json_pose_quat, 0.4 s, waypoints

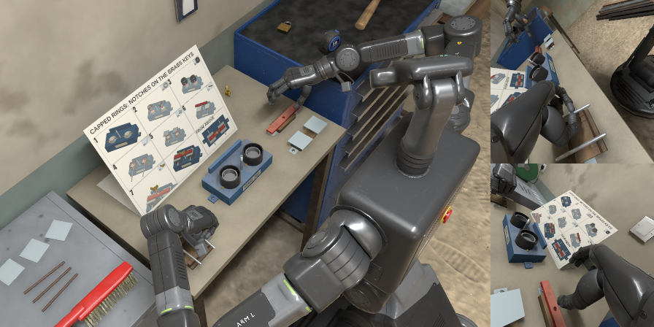R 454 -231 121, 27 30 -91, 61 68 41, 68, tips 15 5 125, 24 88 126, 6 89 125, -10 40 66, -22 39 60. L 362 234 37, 0 0 -100, 0 100 0, 0, tips 18 -38 106, 20 -53 108, 6 -45 62, -10 -41 57, -22 -41 51. Base. Camera -118 660 1157, 39 -48 -78, -77 -63 0
{"right": {"position": [0.454, -0.231, 0.121], "rotation": [0.074, 0.348, 0.914, 0.193], "gripper": 0.068, "thumb": [0.015, 0.005, 0.125], "index": [0.024, 0.088, 0.126], "middle": [0.006, 0.089, 0.125], "ring": [-0.010, 0.040, 0.066], "little": [-0.022, 0.039, 0.060]}, "left": {"position": [0.362, 0.234, 0.037], "rotation": [0.000, 0.002, 1.000, -0.001], "gripper": 0.000, "thumb": [0.018, -0.038, 0.106], "index": [0.020, -0.053, 0.108], "middle": [0.006, -0.045, 0.062], "ring": [-0.010, -0.041, 0.057], "little": [-0.022, -0.041, 0.051]}, "base": [0.000, 0.000, 0.000]}

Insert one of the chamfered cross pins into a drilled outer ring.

{"right": {"position": [0.454, -0.232, 0.122], "rotation": [0.074, 0.349, 0.915, 0.191], "middle": [0.006, 0.088, 0.125], "ring": [-0.010, 0.040, 0.065], "little": [-0.021, 0.040, 0.059]}, "left": {"position": [0.340, 0.159, 0.048], "rotation": [0.002, 0.002, 1.000, 0.000], "thumb": [0.017, -0.039, 0.106], "index": [0.020, -0.050, 0.106], "middle": [0.006, -0.044, 0.067], "ring": [-0.010, -0.042, 0.058], "little": [-0.022, -0.041, 0.053]}}
